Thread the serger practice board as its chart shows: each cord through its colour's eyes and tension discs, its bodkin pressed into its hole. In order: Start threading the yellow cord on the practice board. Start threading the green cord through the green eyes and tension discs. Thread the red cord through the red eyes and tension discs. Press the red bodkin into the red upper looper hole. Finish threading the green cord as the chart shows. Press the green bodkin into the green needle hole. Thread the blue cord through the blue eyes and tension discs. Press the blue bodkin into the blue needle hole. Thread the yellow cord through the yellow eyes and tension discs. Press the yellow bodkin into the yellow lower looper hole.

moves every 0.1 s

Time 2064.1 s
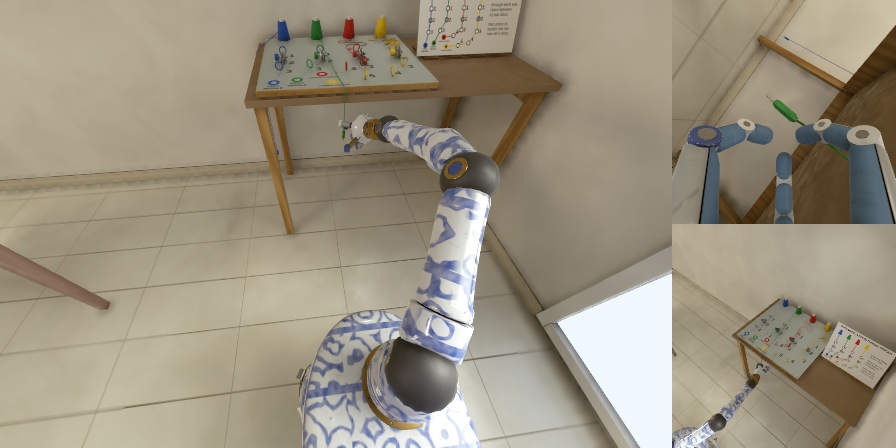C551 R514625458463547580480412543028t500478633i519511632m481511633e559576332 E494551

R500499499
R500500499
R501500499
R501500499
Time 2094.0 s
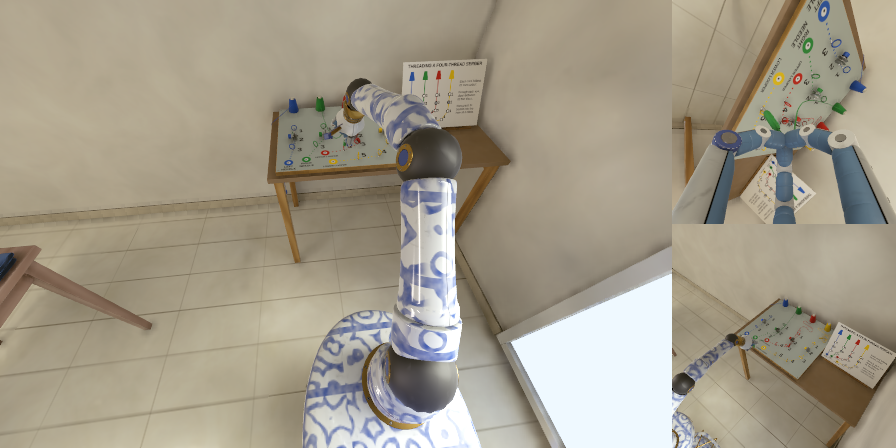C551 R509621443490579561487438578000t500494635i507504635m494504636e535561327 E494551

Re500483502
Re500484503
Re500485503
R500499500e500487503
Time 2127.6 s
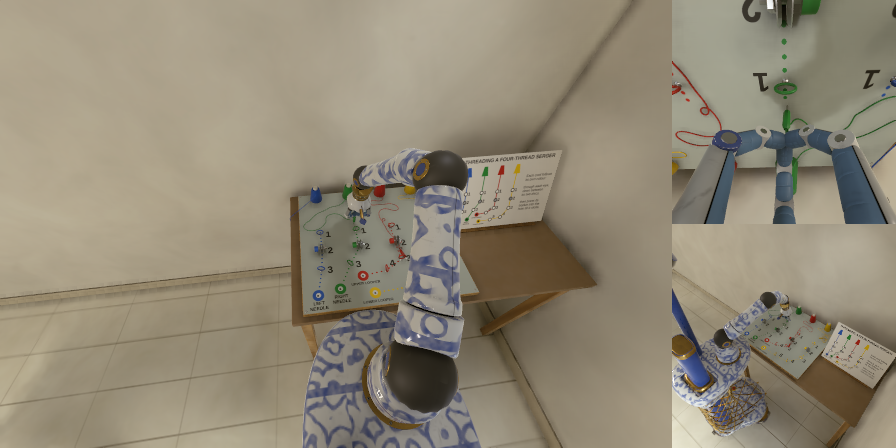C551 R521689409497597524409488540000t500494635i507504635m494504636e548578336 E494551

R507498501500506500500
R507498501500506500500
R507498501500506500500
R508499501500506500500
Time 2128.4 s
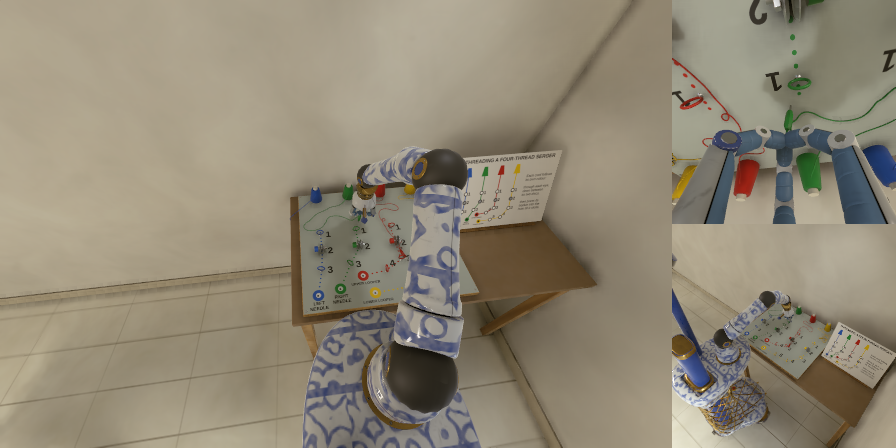C551 R527689410502597524417488554000t500494635i507504635m494504636e548577336 E494551

R502502500500501500500
R501502500500501500500
hold
hold
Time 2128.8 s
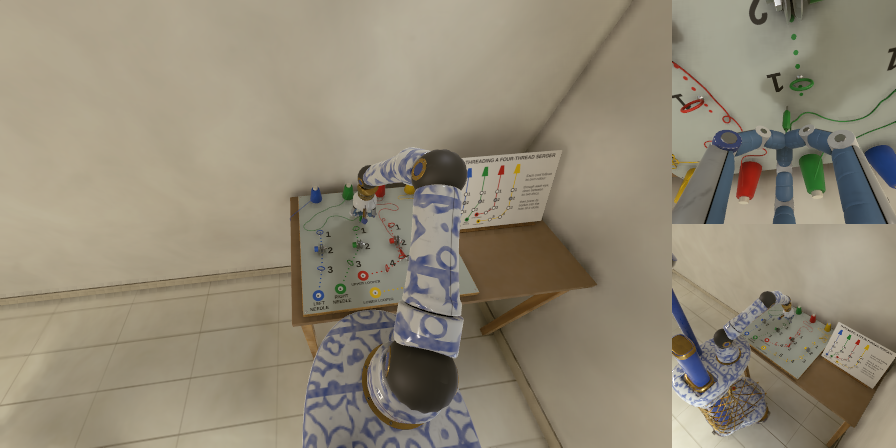C551 R528690410502597524418488555000t500494635i507504635m494504636e548577336 E494551

hold
hold
hold
hold
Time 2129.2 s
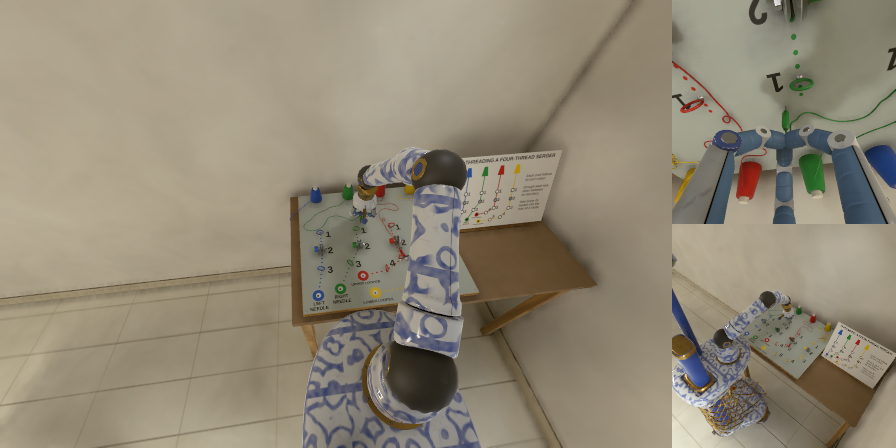C551 R528690410502597524418488555000t500494635i507504635m494504636e547577336 E494551

hold
hold
hold
hold
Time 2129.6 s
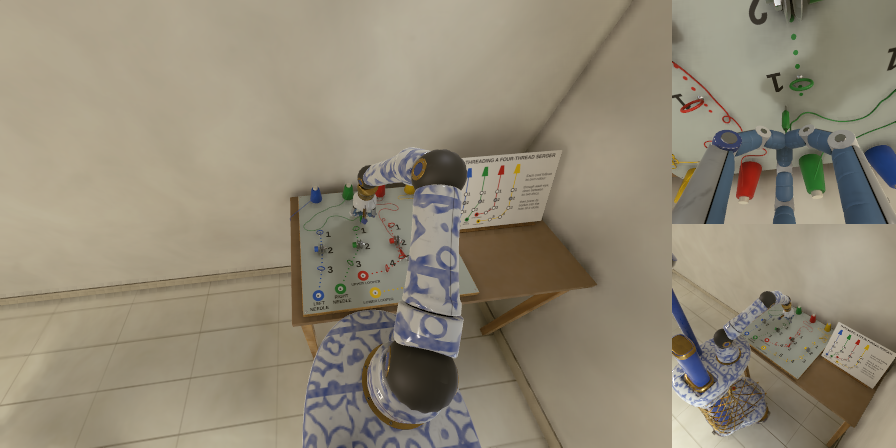C551 R528690410502597524418488555000t500494635i507504635m494504636e547577336 E494551

hold
R500501501
R500502502
R500503503
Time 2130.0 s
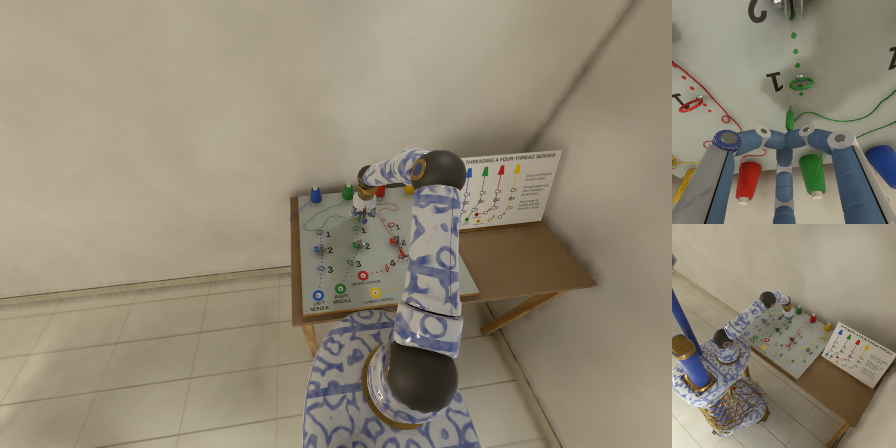C551 R528690411502597524418488555000t500494635i507504635m494504636e547578336 E494551

R500502503
R500501503
R500500504
R501501504
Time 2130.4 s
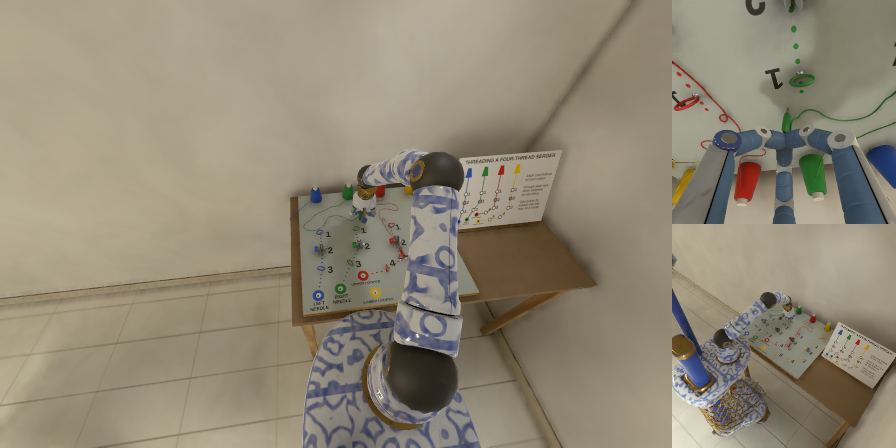C551 R528691412502597524418488555000t500494635i507504635m494504636e547579337 E494551

R501501504
R501501504
R500500504
R500500504
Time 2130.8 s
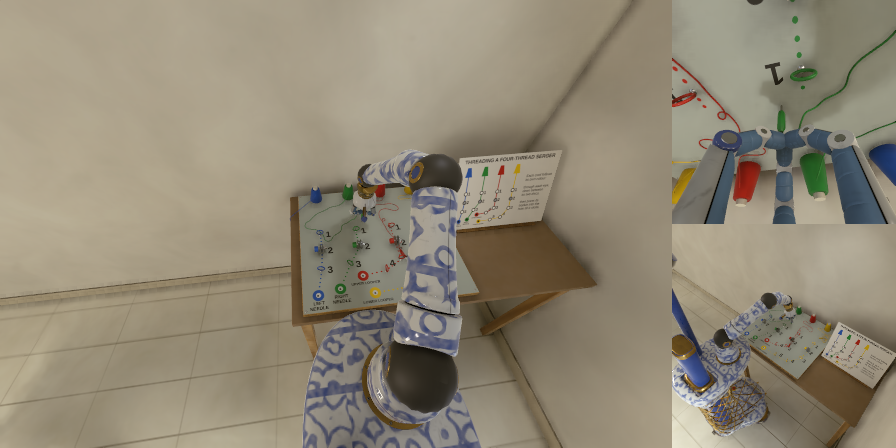C551 R528691414502597524418488555000t500494635i506504635m494504636e547581338 E494551

R500501504
R501501504
R501501504
R501501504
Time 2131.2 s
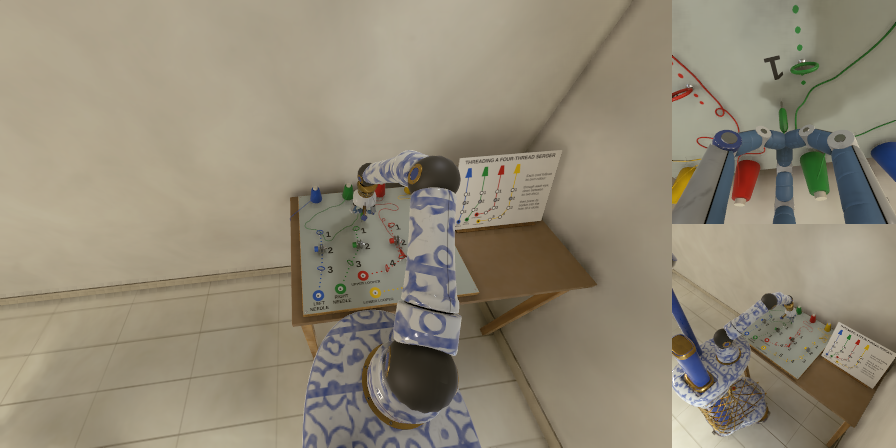C551 R528692416502597524418488555000t500494635i506504635m494504636e547583339 E494551

R500501504
R500501504
R500501504
R500501504
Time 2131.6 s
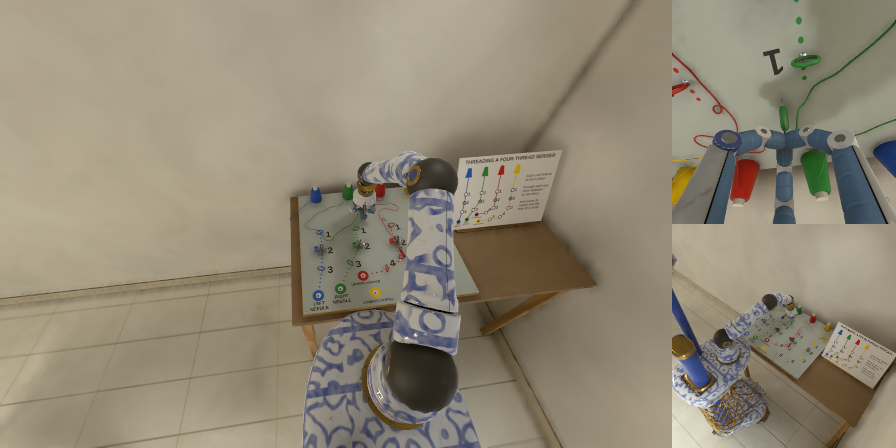C551 R528692418502597524418488555000t500494635i506504635m494504636e547584340 E494551

R500502504
R500502504
R501501504
R501501503
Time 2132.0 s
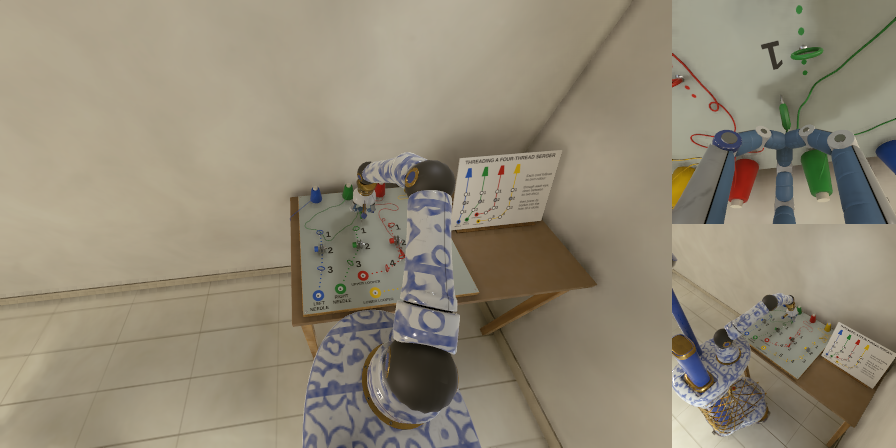C551 R528693419502597524418488555000t500494635i506504635m494504636e547586340 E494551

R501502504
R500502504
R500502503
R500501502
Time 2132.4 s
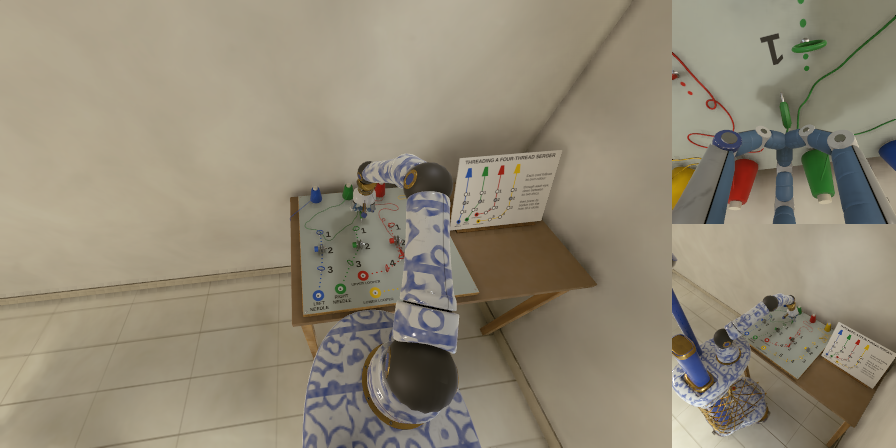C551 R528694421502597524418488555000t500494635i506504635m494504636e547588341 E494551

hold
hold
hold
hold
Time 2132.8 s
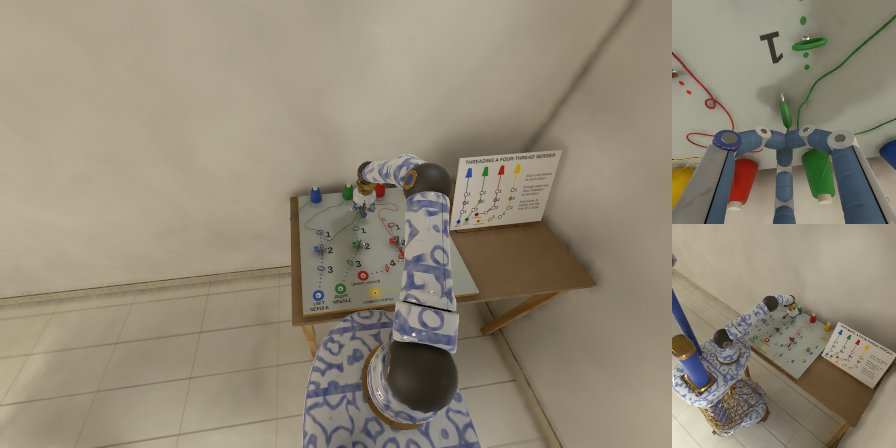C551 R528694421502597524418488555000t500494635i506504635m494504636e547589341 E494551

hold
hold
hold
hold
hold
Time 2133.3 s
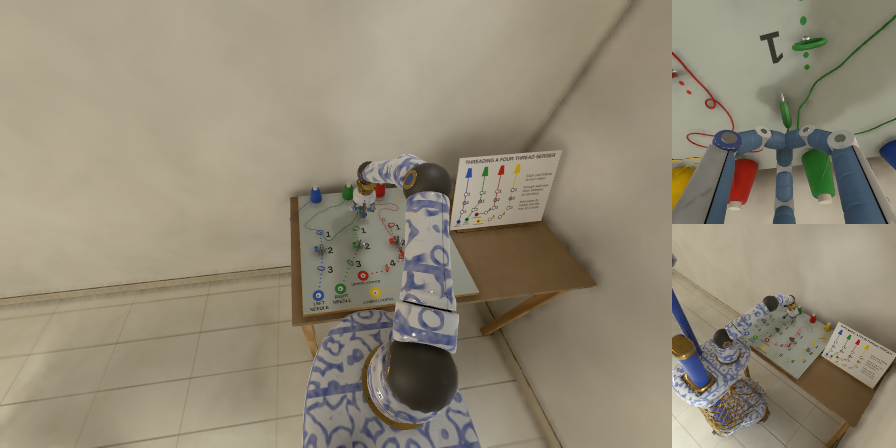C551 R528694421502597524418488555000t500494635i506504635m494504636e547589341 E494551

hold
hold
hold
hold
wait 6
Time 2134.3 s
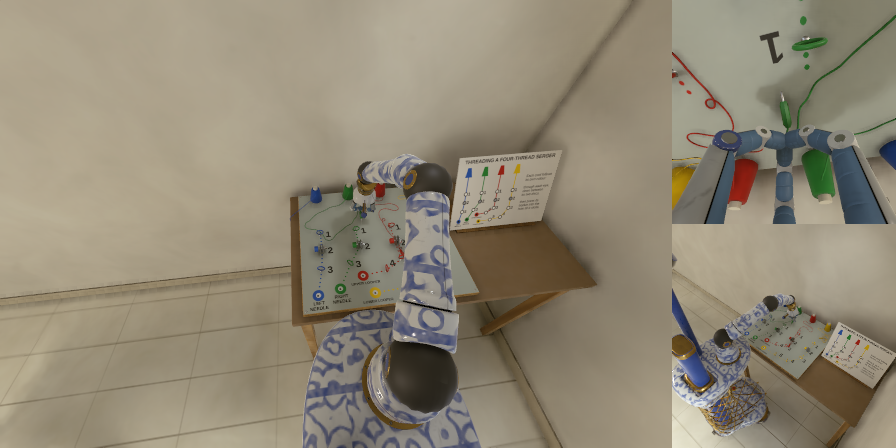C551 R528694421502597524418488555000t500494635i506504635m494504636e547589341 E494551

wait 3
R500500501
R500501502
R500502502
R501502501
